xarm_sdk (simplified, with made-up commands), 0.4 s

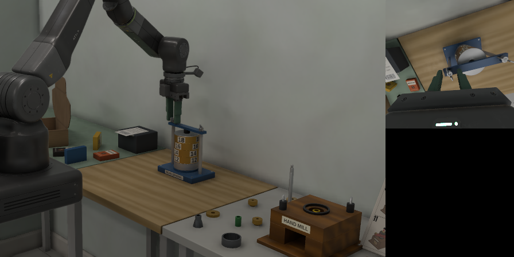R 637 60 175, 0 0 -100, -19 -98 0, 35. Base. Camera -674 -1419 658, 66 70 -25, 73 -68 3
arm.set_servo_cartesian([637.2, 60.5, 174.8, 179.8, 0.0, -10.7])
arm.set_gripper_position(274)
base.move(0.0, 0.0, 0.0)

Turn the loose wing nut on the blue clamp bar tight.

arm.set_servo_cartesian([637.7, 58.8, 179.0, 179.8, 0.0, -10.4])
arm.set_gripper_position(311)
base.move(-0.2, 0.1, 0.0)
